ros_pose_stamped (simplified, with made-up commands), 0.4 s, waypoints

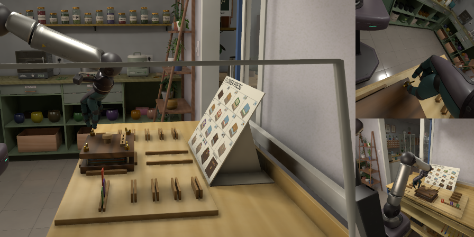R 451 86 122, 0 0 -100, -61 79 -1, 10, tips 15 29 125, 15 64 125, 6 44 74, -10 40 66, -21 39 60. Base. Camera 616 -1172 427, 10 97 -23, 99 -11 -1
pose: {position: {x: 0.4507, y: 0.0855, z: 0.1225}, orientation: {x: -0.323, y: 0.946, z: -0.003, w: 0.001}}
gripper: {position: 0.0104}
thumb: {thumb_x: 0.0149, thumb_y: 0.0285, thumb_z: 0.1246}
index: {index_x: 0.0151, index_y: 0.0642, index_z: 0.1255}
middle: {middle_x: 0.0065, middle_y: 0.0437, middle_z: 0.0743}
ring: {ring_x: -0.0101, ring_y: 0.0405, ring_z: 0.0663}
little: {little_x: -0.0214, little_y: 0.0391, little_z: 0.0596}
base: {forward: 0.0000, left: 0.0000, turn_left: 0.000}

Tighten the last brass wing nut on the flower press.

pose: {position: {x: 0.4517, y: 0.0855, z: 0.1068}, orientation: {x: -0.311, y: 0.950, z: 0.001, w: -0.001}}
gripper: {position: 0.0080}
thumb: {thumb_x: 0.0149, thumb_y: 0.0305, thumb_z: 0.1246}
index: {index_x: 0.0151, index_y: 0.0632, index_z: 0.1255}
middle: {middle_x: 0.0064, middle_y: 0.0436, middle_z: 0.0743}
ring: {ring_x: -0.0097, ring_y: 0.0406, ring_z: 0.0667}
little: {little_x: -0.0214, little_y: 0.0391, little_z: 0.0599}
